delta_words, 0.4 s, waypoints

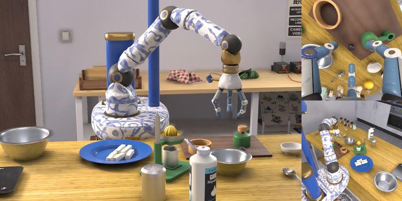R 288 482 1782, 0 100 0, 93 0 36, 69, tips 0 -42 147, 37 21 147, -37 21 147. Base. Camera 641, 0 24 97, 100 1 0

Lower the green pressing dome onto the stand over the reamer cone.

R right 57 down 20 away 44 ccw 6 open 1t500500500i500500500m500500500 B500500500
